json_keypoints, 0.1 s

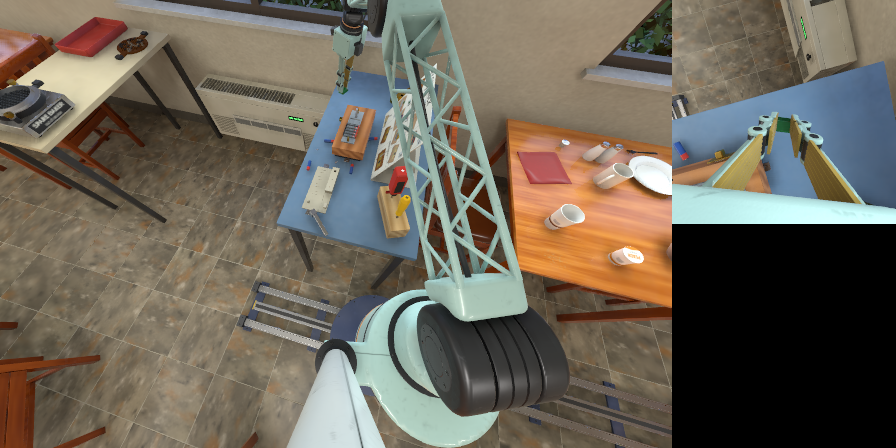R 1118 247 100, 9 12 -99, 81 -58 1, 25. Base. Camera 41 214 792, 43 3 -90, 6 -100 0
{"arm": {"points": [1106.4, 233.1, 219.0, 1099.4, 260.0, 100.1, 1135.7, 234.0, 100.5]}, "base": [0.0, 0.0, 0.000]}

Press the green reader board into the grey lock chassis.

{"arm": {"points": [1092.0, 230.1, 266.8, 1090.3, 254.8, 148.0, 1117.0, 230.2, 148.1]}, "base": [0.0, 0.1, 0.000]}
